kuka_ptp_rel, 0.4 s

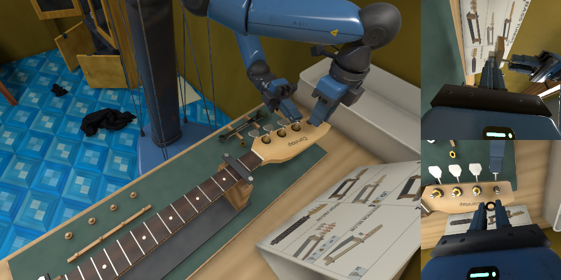R joints -26 36 61 0 -97 33, 585 30 198, 0 0 -100, 12 99 0, 22. L joints -18 -6 63 -3 33 -87, 519 63 124, 94 -34 0, 1 0 100, 4. Torso joints 830. Base. Camera 697 -456 605, -44 44 -78, 66 75 6

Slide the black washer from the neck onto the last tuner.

R: PTP_REL {A1 -2.30, A2 -1.01, A3 3.84, A4 0.04, A5 -2.83, A6 2.30}
R: GRIP(0.3)
L: PTP_REL {A1 -0.08, A2 0.05, A3 -0.05, A4 0.14, A5 -0.02, A6 -0.14}
L: GRIP(0.0)
